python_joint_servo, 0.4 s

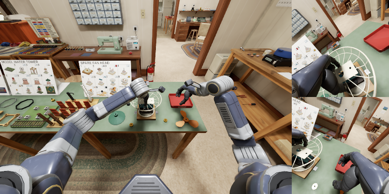R joints 51 54 -53 104 51 -88 32, 519 -212 180, 0 31 -95, 100 0 1, 53, tips 15 13 124, 23 81 126, 6 81 125, -10 40 66, -22 39 60. L joints 13 65 -67 89 30 -90 61, 546 -5 134, 0 -5 -100, -100 0 0, 33, tips 15 -14 124, 15 -79 125, 6 -45 63, -10 -41 57, -22 -41 52. Torso joints 563. Base. Head 0 45. Camera 107 -9 608, 71 1 -71, 0 -100 -1
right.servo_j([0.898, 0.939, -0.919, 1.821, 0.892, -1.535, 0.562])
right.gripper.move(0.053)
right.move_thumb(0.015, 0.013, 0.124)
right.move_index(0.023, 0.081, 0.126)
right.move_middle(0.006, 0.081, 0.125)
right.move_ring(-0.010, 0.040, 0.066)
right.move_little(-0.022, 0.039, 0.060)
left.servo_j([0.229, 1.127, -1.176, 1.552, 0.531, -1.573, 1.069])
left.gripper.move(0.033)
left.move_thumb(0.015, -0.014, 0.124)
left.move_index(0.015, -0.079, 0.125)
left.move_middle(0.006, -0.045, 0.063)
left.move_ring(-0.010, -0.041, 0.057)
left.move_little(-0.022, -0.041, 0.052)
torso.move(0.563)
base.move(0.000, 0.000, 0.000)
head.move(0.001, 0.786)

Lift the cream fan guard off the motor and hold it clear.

right.gripper.move(0.054)
right.move_thumb(0.015, 0.012, 0.124)
right.move_middle(0.006, 0.080, 0.125)
right.move_ring(-0.010, 0.040, 0.067)
right.move_little(-0.021, 0.039, 0.060)
left.servo_j([0.210, 1.212, -1.124, 1.554, 0.600, -1.641, 1.059])
left.gripper.move(0.018)
left.move_thumb(0.016, -0.028, 0.123)
left.move_index(0.016, -0.064, 0.123)
left.move_middle(0.006, -0.045, 0.062)
left.move_little(-0.021, -0.041, 0.052)
head.move(-0.001, 0.786)
